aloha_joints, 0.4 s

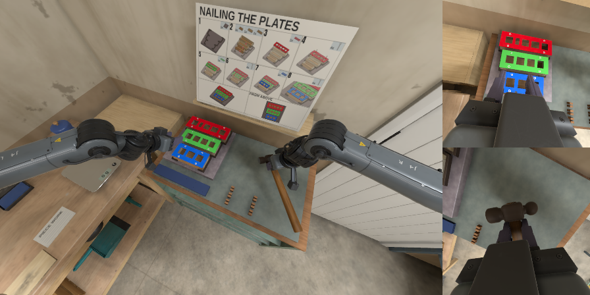R joints 91 41 -95 105 -73 -9 133, 525 -165 158, 23 13 -96, 34 -94 -4, 25. L joints 98 66 -104 120 -44 -26 118, 565 252 223, 67 -20 -71, -29 -96 0, 44. Torso joints 393. Base. Head 8 58. Camera 228 10 732, 53 7 -85, 14 -99 0
[1.707, 1.144, -1.817, 2.096, -0.768, -0.453, 2.057, 0.47, 1.587, 0.719, -1.659, 1.829, -1.270, -0.160, 2.321, 0.26, 0.393, 0.000, 0.000, 0.000, 0.139, 1.011]

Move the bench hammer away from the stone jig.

[1.715, 1.144, -1.808, 2.098, -0.785, -0.447, 2.067, 0.47, 1.666, 0.814, -1.738, 1.856, -1.289, -0.139, 2.553, 0.00, 0.388, 0.000, 0.000, 0.000, 0.139, 1.012]
